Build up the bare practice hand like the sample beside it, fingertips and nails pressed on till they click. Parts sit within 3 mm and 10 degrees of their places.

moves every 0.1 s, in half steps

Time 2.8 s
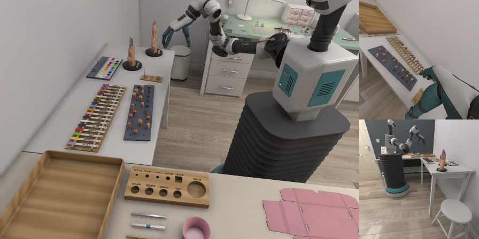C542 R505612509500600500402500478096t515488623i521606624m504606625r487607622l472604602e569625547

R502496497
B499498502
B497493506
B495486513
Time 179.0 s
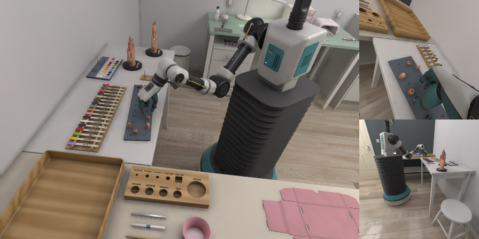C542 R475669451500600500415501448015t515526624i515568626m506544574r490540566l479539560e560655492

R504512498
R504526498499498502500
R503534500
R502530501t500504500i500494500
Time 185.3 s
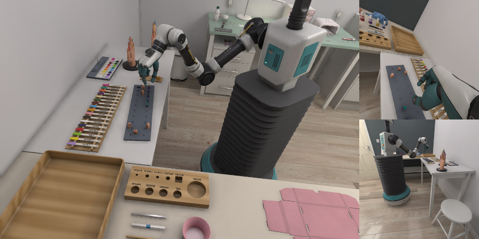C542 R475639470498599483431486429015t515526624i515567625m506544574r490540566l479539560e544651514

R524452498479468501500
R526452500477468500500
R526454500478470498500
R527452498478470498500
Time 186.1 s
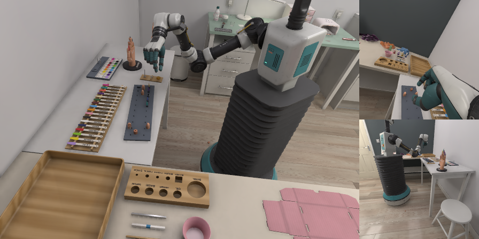C542 R485622468512591460462466414015t515526624i515568625m506544574r490540566l479539560e536645535

R524484488491490498500
R517496491496496499500
R509502495
hold
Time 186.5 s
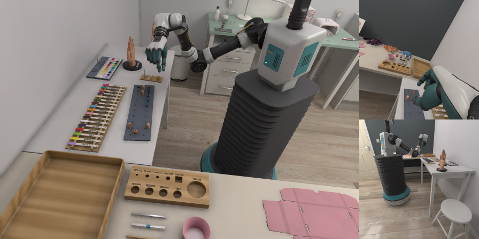C542 R488621466513590458464464414015t515526624i515568625m506544574r490540566l479539560e536645536

hold
hold
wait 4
R493492512500508497500t500504500i500496500
R480488525501518496500
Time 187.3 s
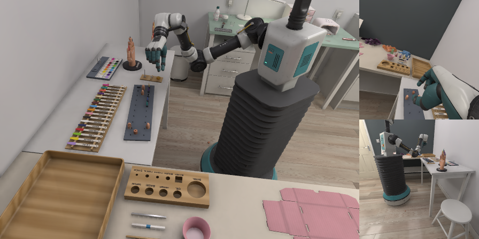C542 R487621468513589457461465415012t515528624i515566625m506544574r490540566l479539560e536645537

R466496544502534491500t500504500i500496500
R456508557500548487500i500497499
R456522567499556484500t501506498i501493498m500500498r500500498l500501498
R460526568497558485500t500501500i500499500m500499500r499500500l500501500
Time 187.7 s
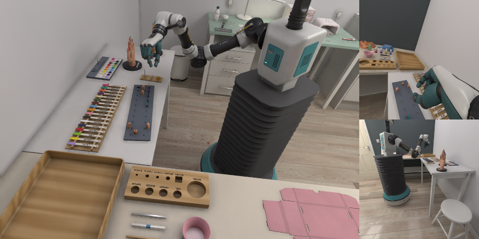C542 R477624480506588454432470433004t515533623i516560624m506544573r490540565l479539559e538645548

R468528564497560485500t500503499i500496499m500500499r500500499l500500499
R474526563494560485500t501506499i501494499m500500497r500500497l500500497
R479526560493560487500t500497501i500503501m500500501r500500501l500499501
R482528559491560488500t500500501i500501500m500500501r500500501l501500501
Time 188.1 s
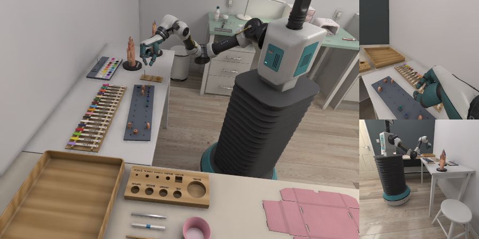C542 R471630493495586449408476469002t516534623i516559625m506543573r490540564l478539558e544646562

R486528557489560489500t499496501i499505501m500500502r500500502
R487528559489560489500m500500501r500500501l500500501
R490530558487562490500
R493530558486562492500
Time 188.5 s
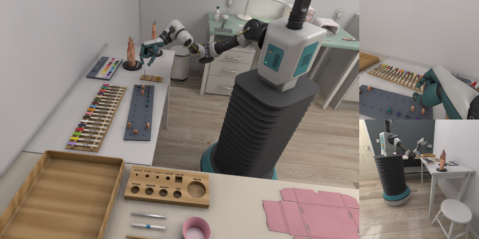C542 R467636505478582447402483513006t515532624i516562625m506543574r490540566l478539560e551649569

R497530556485560493500
R497530556485560496500
R499532557484562498500
R499534557483562499500
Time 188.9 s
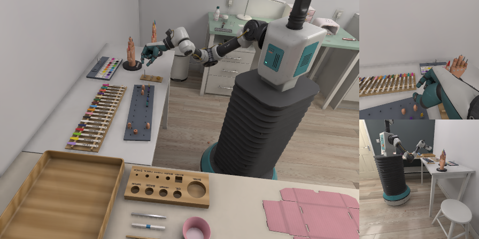C542 R466643517458577452417489554006t515532624i516562625m506543574r490540566l478539560e558654569

R500536558484562501500
R502538560485560503500
R502542562485560506500
R504544564485560506500
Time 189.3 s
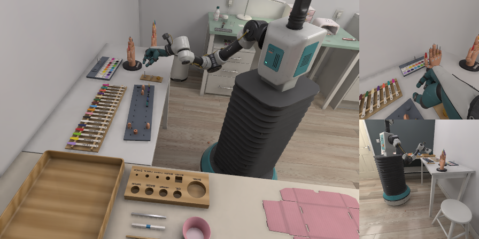C542 R465650529441571463442494581006t515532624i516562625m506543574r490540566l478539560e564661565

R504550566487560507500
R502552565488556509500
R500552558492544507500
R496548545495530506500
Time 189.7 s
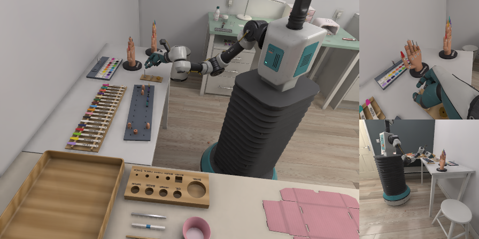C542 R464662544426565484479500598006t515532624i516562625m506543574r490540566l478539560e568665562

R492538527498516503500
R490528513
R495514504
R500506500
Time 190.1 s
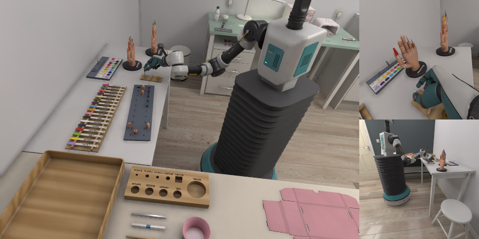C542 R462668547425564487484500599006t515532624i516562625m506543574r490540566l478539560e569666562

hold
hold
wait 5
R502510497502500501500
R504524495
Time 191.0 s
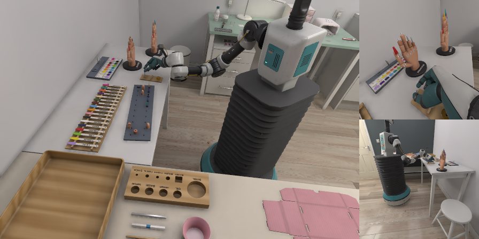C542 R462669546425564487483500599006t515532624i516562625m506543574r490540566l478539560e570666561

R504532495
R502526497t500504501i500497501
R503518500
R503508500t500505500i500495500
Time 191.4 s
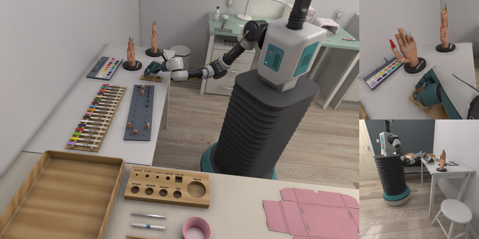C542 R462675546424564488483500599002t515535625i516559626m506543574r490540566l478539560e572668559

Rt500506500i501493500
Rt500506500i501494500
Rt500505500i501494500
Rt500503498
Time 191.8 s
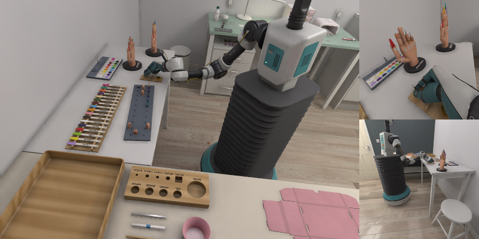C542 R462675546424564488483500599000t515539625i516555627m506543574r490540566l478539560e573668559

Rt500507497i501491497m500500498r500500499l501500499
Rt501512495i502488495m500500497r500500497l501500497
Rt502514495i502490496m500500497
Rt501510498i501495498m500500497r500500497l501500497
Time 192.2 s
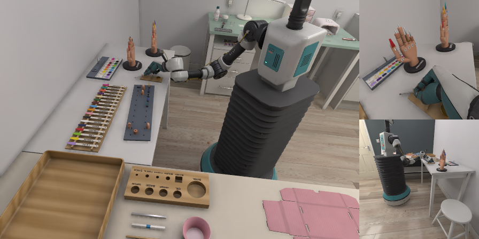C542 R462675546424564488483500599000t514540624i518548624m506543571r490540563l479539557e572668559

Rm500500497r500500497l501500497
Rt502509498i500497499m500500497l500501498
Rt502504499i499503501m500500499r500501500l500501500
Rm500500503r500501502l500500502
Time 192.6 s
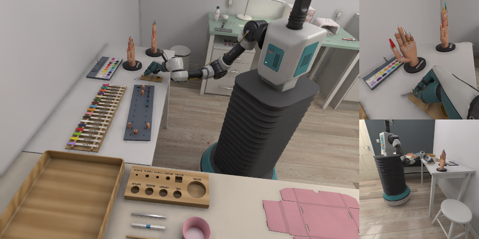C542 R462675546424564488483500599000t513540625i517551625m506543569r490540561l479540555e572668559

Rt502505499i500499500m500500504r500501504l500500503
Rt502508498i501495498m500500501r500500501l500500501
Rm500500498r500500499l500500499
Rr500500498
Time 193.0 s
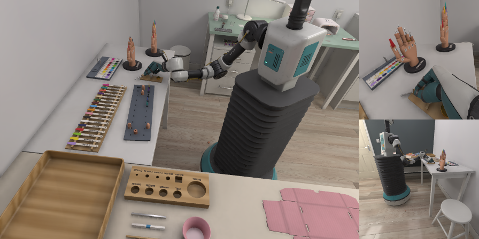C542 R462675546424564488483500599000t514541625i517552626m506543570r490540563l479540556e572668559

R503492500501498498500t502506499i501495499
R503484500501496493500t502498499i500502500m500500501r500500501l500500501
R500478500504492482500t501489500i499511501m500500504r500500502l500500502
R491478498507486465500t501485500i498514500m500500505l500500503
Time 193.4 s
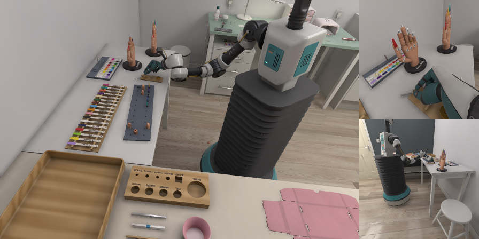C542 R462673546431571486479500598000t515536624i516558626m506543572r490540563l478539557e570667561

R484482498512480451500t500488500r500500502
R480486497516476444500r500500502
R481490495520476442500
R481494495521476443500
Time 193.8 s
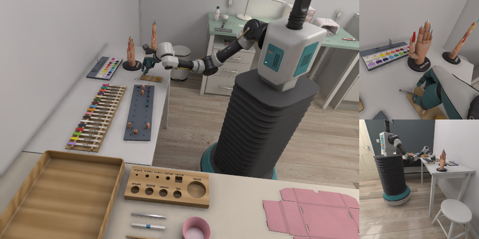C542 R459672546466593487464500593013t515527624i515566626m506543574r490540566l478539559e557661555

R484498495521478450500
R485500496519482459500
R491502495517486468500
R495502496512490479500
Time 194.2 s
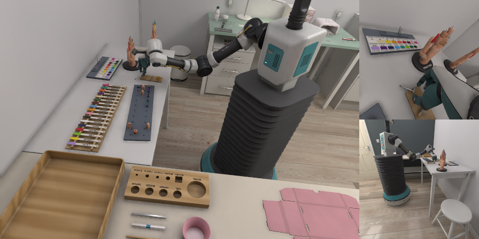C542 R457674545494600497453500588013t515527624i515566626m506543575r490540566l478539559e546656543

R498502496508494486500
R500502500
hold
R503498500
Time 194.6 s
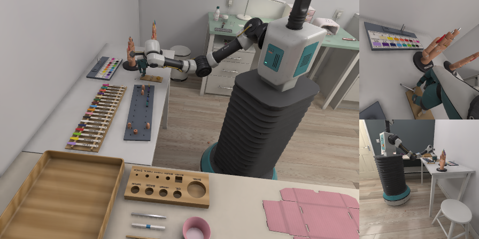C542 R457675545498600499451500587013t515527624i515566626m506543575r490540566l478539559e544654540

hold
hold
R503496500
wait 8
R503504500500498500500t500504500i500496499
R502512501t501508499i501491498m500500498r500500498l501500499
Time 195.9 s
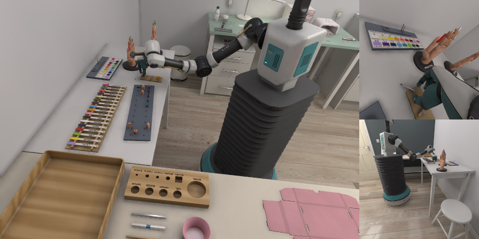C542 R457676545498600499451500587010t515529624i515564625m506543574r490540566l478539559e545655540

R502516501500498500500t500502500i500499500m500501500r500500501l501500501
R503514500m500500501
R503508500i499504501m500500501
hold
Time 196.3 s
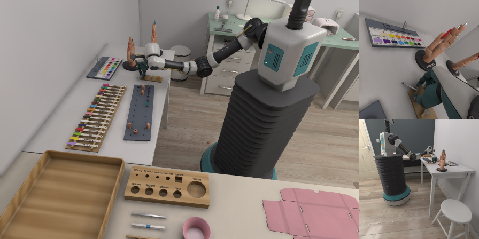C542 R457679546498600499450500587009t515530624i515564626m506544575r490540566l479539560e546656541

R503496500
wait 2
Rt500505500i501495500
hold
Rt500505500i501494500
Rt500505500i500494500
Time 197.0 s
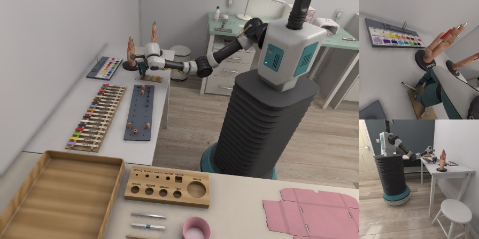C542 R457679546498600499450500587004t515534625i516560626m506544574r490540566l479539560e546656541

Rt500503499i500496499r500500499l500500499
Rt501507498i501492497m500500498r500500498l500500498
Rt501511496i502488495m500500497r500500497l500500497
Rm500500497r500500497
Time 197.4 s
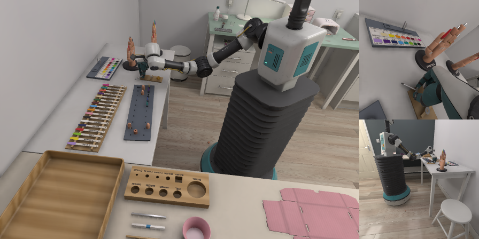C542 R457679545498600499450500587002t515534624i516558625m506544572r491540564l479539558e546656541

Rt501513496i502488496m500500497r500500497l501500497
Rm500500497r500500497
Rm500500497r499500497l500500498
Rt502512496m500500497r499500497l500500498
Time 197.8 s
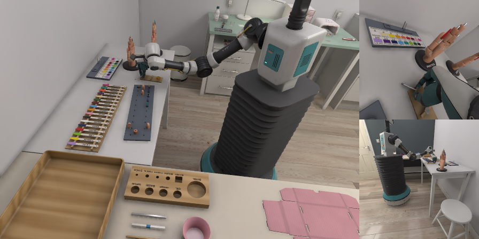C542 R457679545498600499450500587002t515535624i516558626m507544569r490540560l479540555e546656541

hold
Rm500500497r500501497l500501498
hold
Rm500500497l500501498
hold
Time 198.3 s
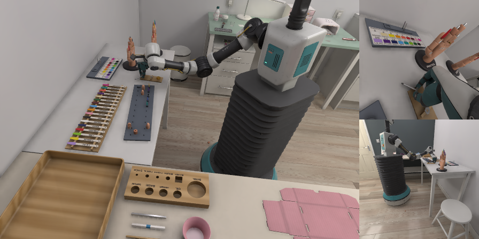C542 R457679545498600499450500587002t515535624i516559626m507544565r490541557l478541552e546656541

R503492500t502517494i503483493m500501498r500501499l500501499
R503484500t502520493i503480492
R503476500i504480492m500501499r500501499
R503470500r500502499
